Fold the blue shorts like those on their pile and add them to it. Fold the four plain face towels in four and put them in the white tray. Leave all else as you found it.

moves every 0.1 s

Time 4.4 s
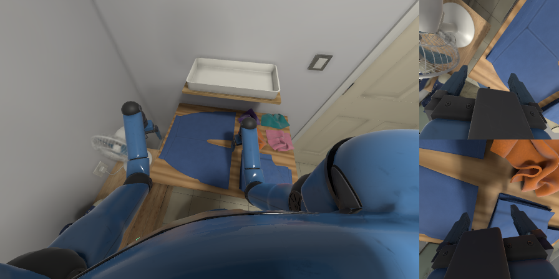C557 R545693364500600500596500527094e546650285 L413667362500600500596500526094e430633288

hold
R497496500501500500500 L500498499501500500500
R492491501503500501492 L500496496503500501492
R484485501505500502500 L501494493505500501500
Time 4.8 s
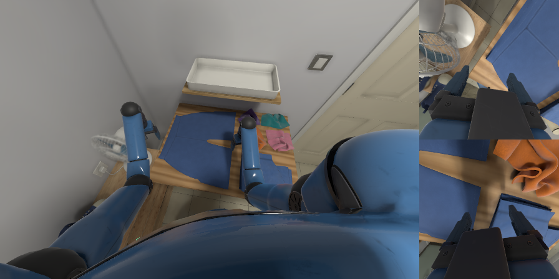C557 R542690364499600503596500527086e546650285 L413666360499600503596500526086e430634286

R477478501507500502495 L501491490507500502493
R473473502509500502500 L501489488509500502500
R471471502510500502494 L502488488510500502494
R470470502510500503500 L501487488510500503500
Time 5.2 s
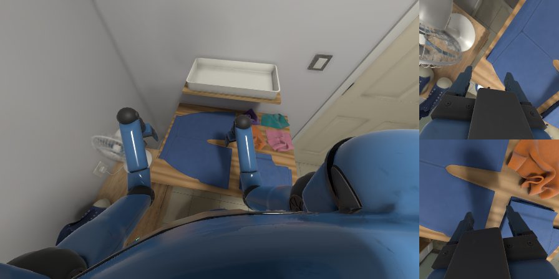C557 R530678365496598517596499527075e544650282 L414661356496598517596500526074e432640278

R470470503510500503494 L501487488509500503495
R471470503510500503500 L502488488509500502500
R470470503510500503494 L502488488510500502494
R470470503509500503500 L501487488510500503500
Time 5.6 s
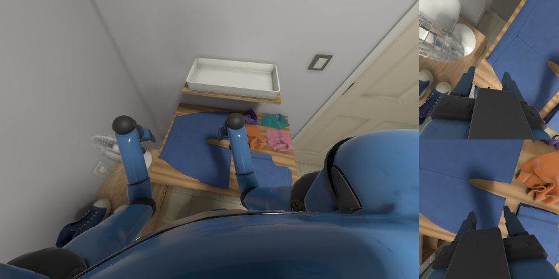C557 R517665366492594532596500526063e541650281 L414655350492594532596500526064e434645269

R470469503510500503495 L501487487510500503495
R471470503510500503500 L501488488509499502500
R472472502509500503500 L501488489509499502497
R477476502507500502500 L501490491508500502500
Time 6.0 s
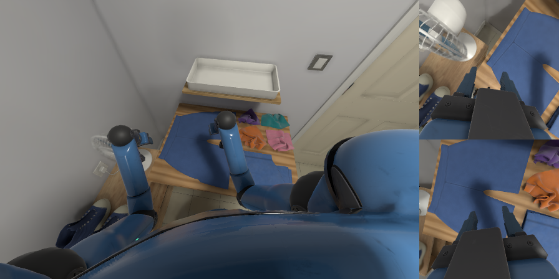C557 R504652367488589545597500526058e538650283 L415650345488589545596500527056e436648260

R483483502505499502500 L501493493505500502500
R490490501504499501500 L501496496503500501500
R496496501502500501497 L501498499
R500500500500500500497
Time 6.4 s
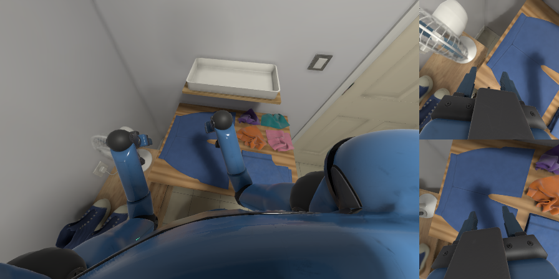C557 R500648367487586548596500527056e536649284 L415648344487586548596500527056e437649257

hold
hold
hold
B501500499
B504502493
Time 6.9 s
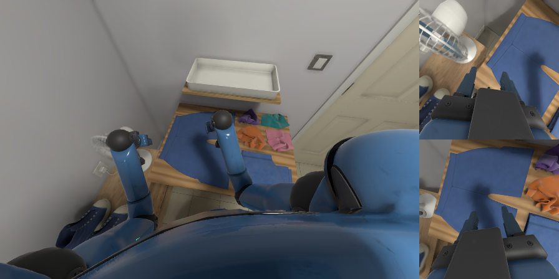C557 R501648367487587548596500527055e536649285 L415648344487587548596500527056e437649257

B510504484
B517507473
B523509463
B528510455
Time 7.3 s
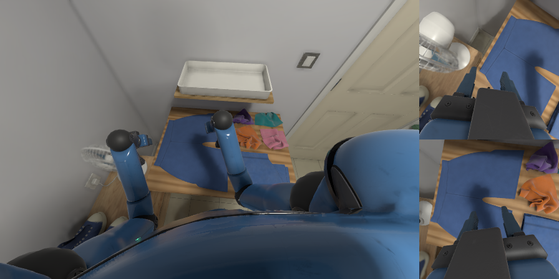C557 R501648367487587548596500527055e536649284 L415648344487586548596500527056e438649255

B532511450
B534512446
B535513444
B534512445
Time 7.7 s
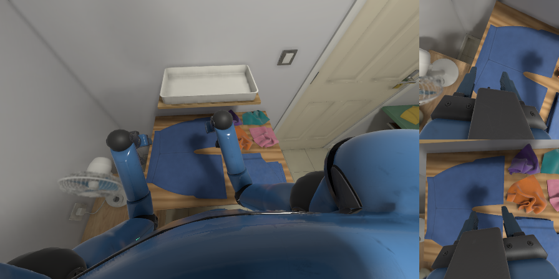C557 R501648367487587548596500527055e536649283 L415648344487587548596500527056e438649254

B532512448
B528510454
B524509461
B518507470
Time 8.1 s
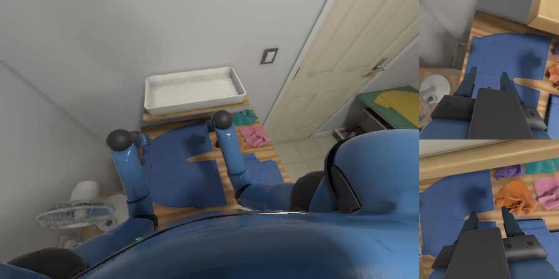C557 R501649367487587548596500527055e536649283 L415649343487587548596500527056e438649254

B512505480
hold
hold
hold
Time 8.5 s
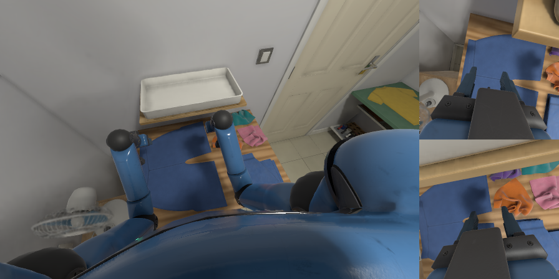C557 R501648367487587548596500527055e536649284 L415648344487587548596500527056e437649257

hold
hold
hold
hold
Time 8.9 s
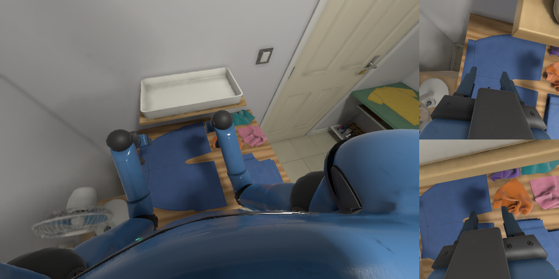C557 R501648367487587548596500527055e536649284 L415648344487587548596500527056e437649256

hold
R500499499
hold
R500500500
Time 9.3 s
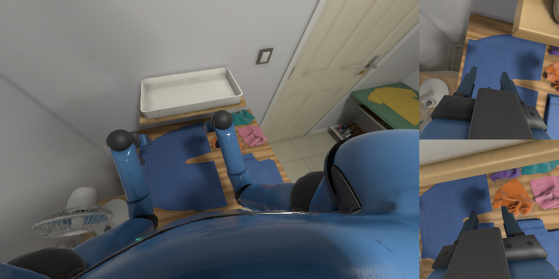C557 R501648367487587548596500527055e535649285 L415648344487587548596500527056e437649257

R500503500 L500503500
R500508500e500508500 L500508500e500508500
R500514500e499516501 L500514500e500516501
R500519500e500520501 L500519500e500520501
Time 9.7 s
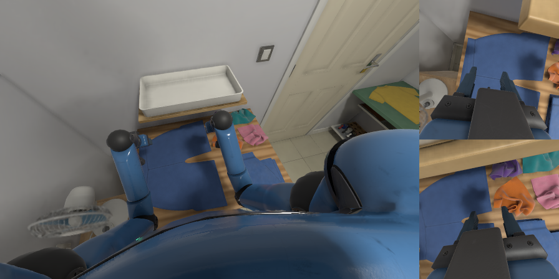C557 R501649367487587548596500527055e536648284 L415649344487587548596500527056e437648256

R500523500e501521498 L500523500e500521498
R500525500e501521497 L500525500e501521497
R500521500e501520499 L500522500e500520499
R500519500e500520500 L500519500e500520500
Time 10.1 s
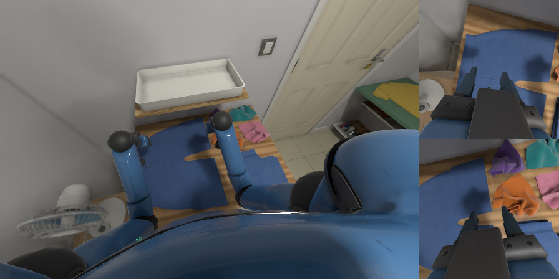C557 R501650367487587548596500527055e536648283 L415650344487587548596500527056e437649256

R500519500e500520500 L500519500e500520500
R500520500e500520499 L500520500e500520500
R500519500e500520500 L500519500e500520500
R501519499e500520500 L500519500e500520501
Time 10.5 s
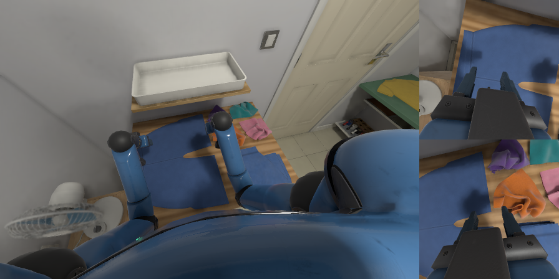C557 R501650367487587548596500527055e536648283 L415650344487587548596500527056e437649255

R501519499e500520500 L500519500e500520501
R500521500e500520500 L500520499e500520500
R500520500e500520501 L500519499e500520500
R500520500e500520500 L500520500e500520500
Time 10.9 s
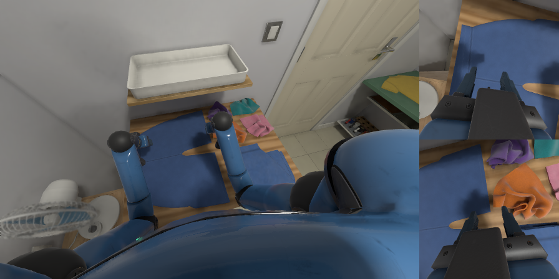C557 R501650367487587548596500527055e536648283 L415650344487587548596500527056e437649255

R500519500e500520500 L500520500e500520500
R500519500e500520500 L500519500e500520500
R500516500e499519502 L500516500e500519502
R500511500e498517504 L500511500e499517505
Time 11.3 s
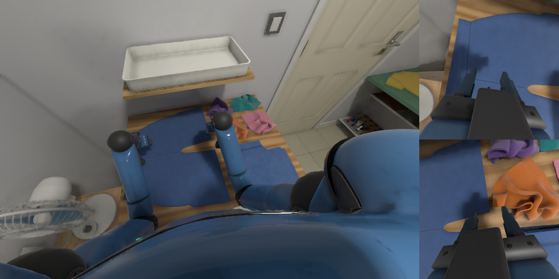C557 R501649367487587548596500527055e536648284 L415649344487587548596500527056e437649256

R500505500e498509503 L500505500e499509503
hold
hold
hold
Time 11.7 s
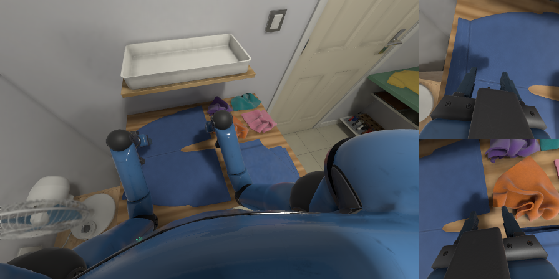C557 R501648367487587548596500527055e536649284 L415648344487587548596500527056e437649257

hold
R497504505 L496503502
R493508512 L492506505
R489512520 L487509508
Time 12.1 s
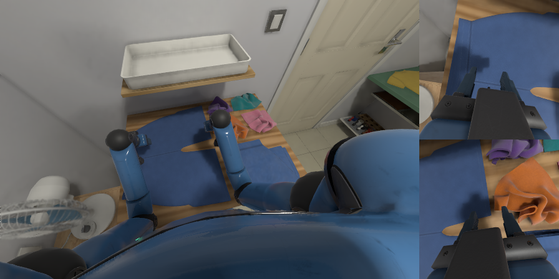C557 R499651371487587548596500527055e535649286 L413650345487587548596500527056e437649257

R486516526 L482511511
R484518531 L479513514
R483518535 L478514516
R483516537 L478514516
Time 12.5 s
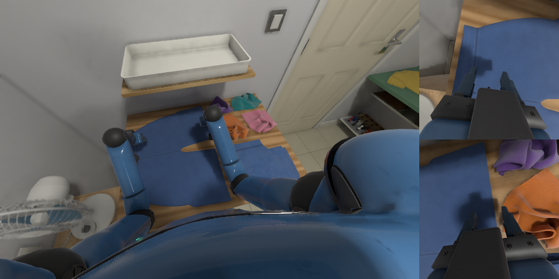C557 R491659385487587548596500527055e531646293 L403656351487587548596500527056e434648260

R484514537 L478512517
R484512537 L479511518
R484510539 L480511519
R485508540 L481511519
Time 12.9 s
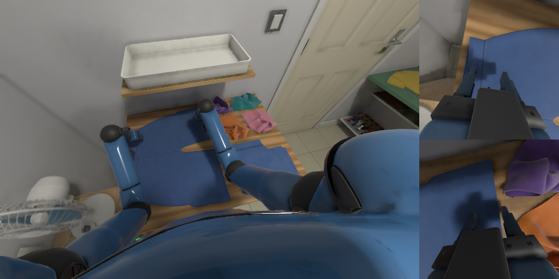C557 R484664402487587548596500527055e526639304 L394661360487587548596500527056e430646265

R485506540 L480510520
R485505540 L481509521
R486504540 L482508522
R487503538 L483507521
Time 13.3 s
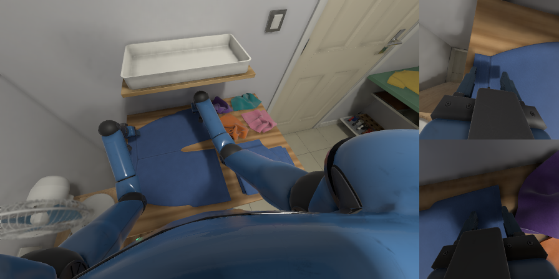C557 R478667419487587548596500527055e520628318 L385666369487587548596500527056e425642272

R489502534 L486505519
R492500527 L490503515
R495499518 L493502511
R497498509 L496501505
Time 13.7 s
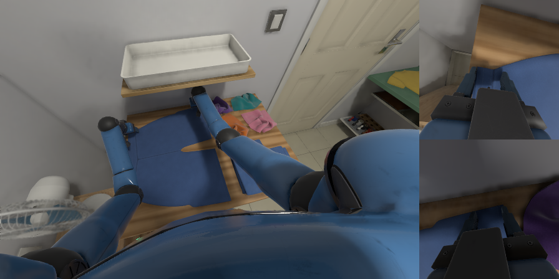C557 R474668429487587548596500527055e516615328 L381667375487587548596500527056e422638277

hold
hold
hold
R499501502 L501501502
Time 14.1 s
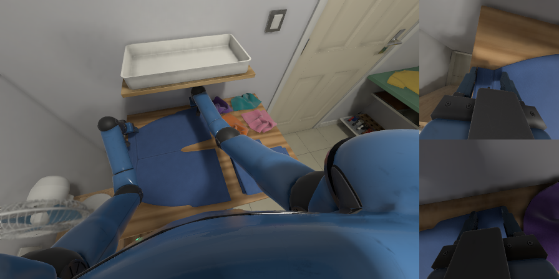C557 R474667430487587548596500527055e515614329 L381667375487587548596500527056e422638278

R497502503 L502502504
R496502504 L503501505
R496501503 L503501505
R498500502 L501501503
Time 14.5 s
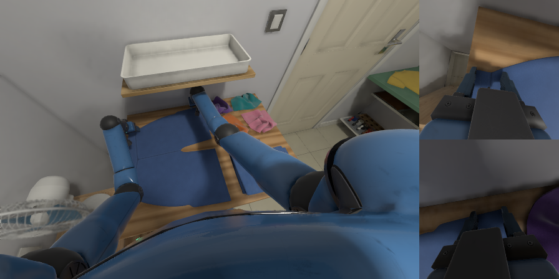C557 R472668431487587548596500527055e514611331 L382668377487587548596500527056e422637279

hold
L500499500
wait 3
R500500499 L500500500
R500501499 L500501500
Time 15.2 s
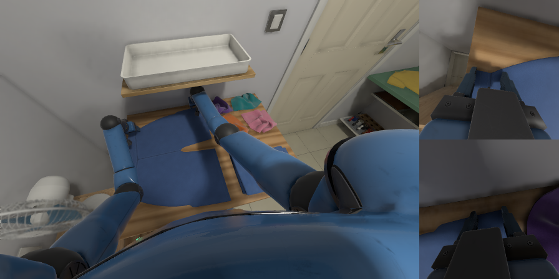C557 R472668432487587548596500527055e514611331 L382668378487587548596500527056e422637279

R500502500 L500502499
R500503500
R500503500 L500501500
R500503500
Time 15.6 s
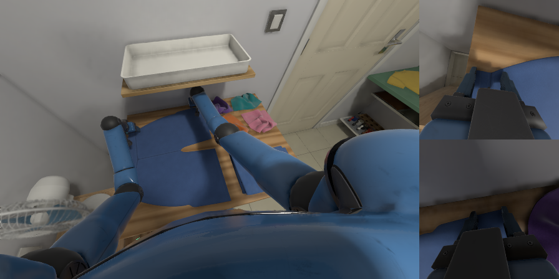C557 R472669432487587548596500527055e514611331 L382669378487587548596500527056e422637279

R500503500 L500501500
hold
R500504500 L500502500
hold
R500504500500500500494 L500502500500500500493
hold
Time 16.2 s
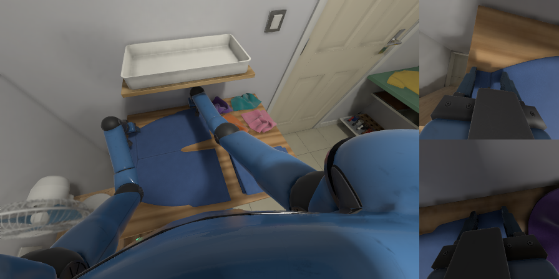C557 R472669432487586549596500527055e514610332 L382669378486586549596500527056e422638279

hold
R500504500499500500500
R501504499 L500503501
hold
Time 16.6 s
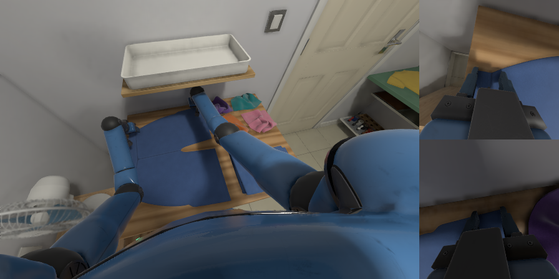C557 R472669432487586548596500527049e514610332 L382669378486586549596500527049e422638279

R501505500500500500492 L500502500499500500493
R500505500
R500505499499500500500
hold
R501505500499500500493 L501503501500500499493
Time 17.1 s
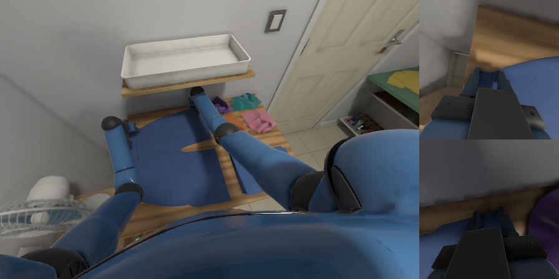C557 R472669432486586549596500527042e514611332 L382669378486587548596501527042e422638279

hold
L500503500
hold
R501505499499500500492 L500503500499500500492
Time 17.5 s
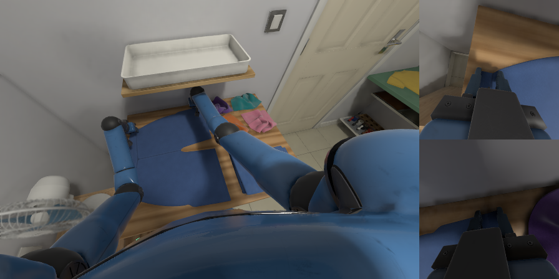C557 R472669432486586549596500527029e514610332 L382669378486586548596500527030e422638279

hold
hold
hold
R500505499499500500493 L500503501500500499493
hold
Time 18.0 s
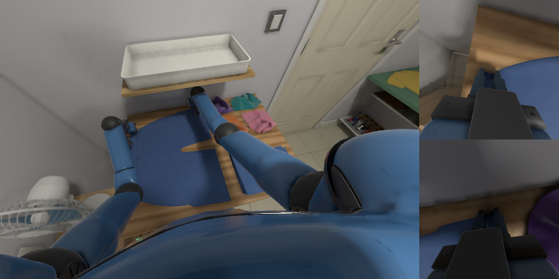C557 R472669432486586549596500527021e514610332 L382669378487586548596500527022e422638279

L500502500
hold
R500505500499500500492 L500503501499500500492
hold
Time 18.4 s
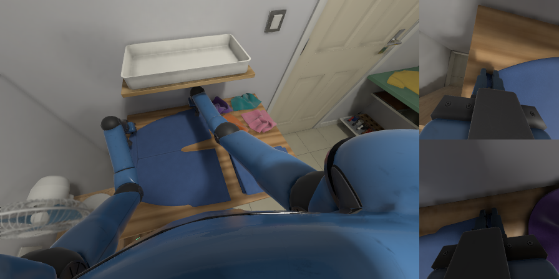C557 R472669432486586548596500527014e514610332 L382669378487587548596500527015e422637280

hold
L500503501500500500500
R501505499500500500494 L500503500500500500493
hold
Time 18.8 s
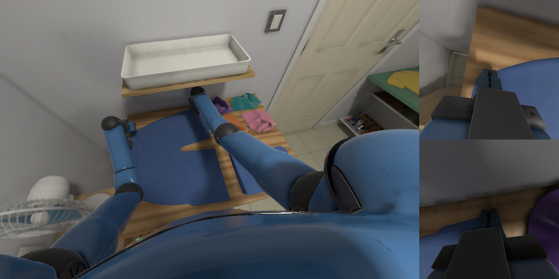C557 R472669432486586549596500527010e514611332 L382669378487586548596500527008e422638279

hold
hold
R501505500499500499495
L499503501
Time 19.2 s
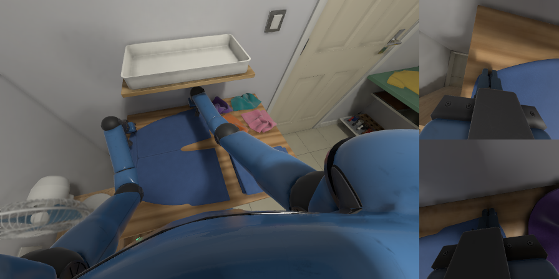C557 R472669432486586549596500527004e514611332 L382669378487586549596500527008e422638279

hold
hold
hold
hold
hold
hold
hold
hold
hold
hold
R500506500
hold
R501505500
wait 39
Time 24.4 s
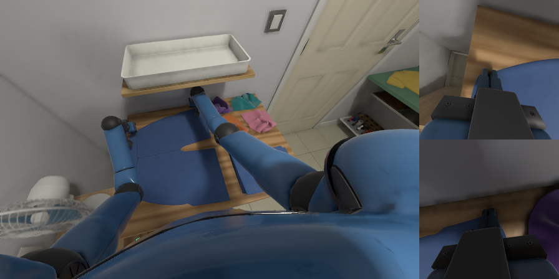C557 R472669432486586549596500527004e514610332 L382669378487587548596500527008e422638279

R500503500500500500500 L499502500
R500501500501500500500 L499501500501500501500
R501499501502500500500 L499499501502500501500
R501496500503500501500 L499496500502500501500
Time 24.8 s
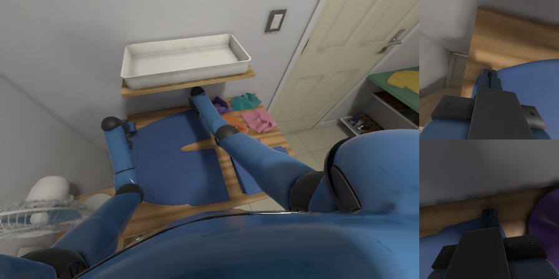C557 R472669432486585550596500527004e514612330 L382668378486586550596500527008e422638278

R501492500503501501500 L499494500502500501500
R501490500504501501500 L499492500503500501500
R500489500505500501500 L499491499504500501500
R501488498505500501500 L499490499505500501500
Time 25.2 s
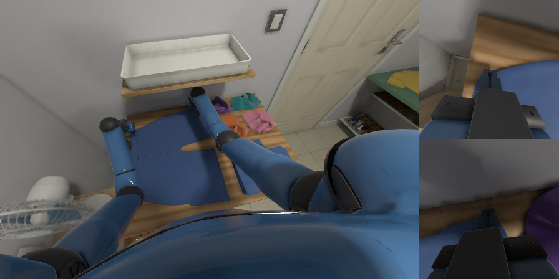C557 R472664431484582555596500527004e516617327 L382665377485583554596500527007e423639277

R501486497506500501500 L500489499505500502500
R501486497507500501500 L500489498505500502500
R501486497506500501500 L500489498505500502500
R501486496506500502500 L500489498505500502500
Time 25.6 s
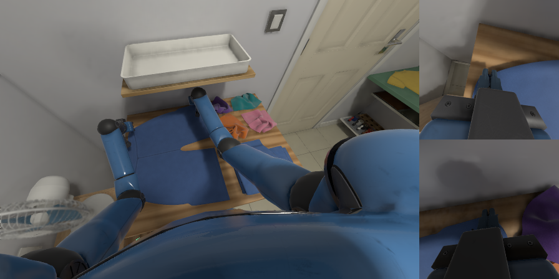C557 R473658430483576563596500527004e517623322 L382660377483578560596500527007e424641274

R501486495506500502500 L500490498505500501500
R502487494506500501500 L500490497504500501500
R502486492505500501500 L501490497504500501500
R503486491505500501500 L501490496504500501500
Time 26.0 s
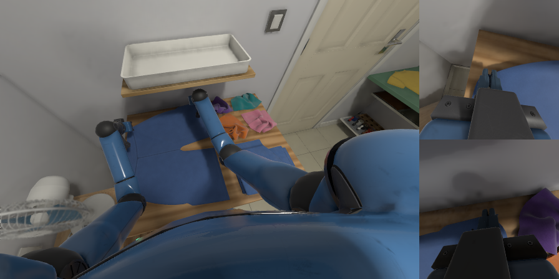C557 R473652427481570568596500527004e519628317 L383656376482574565596500527007e425642271

R503487490505500501500 L501490495504500501495
R503488488505500501500 L501490495504500502500
R504487487505500501500 L501491495504500501500
R504487487505500501500 L501492495504500501500
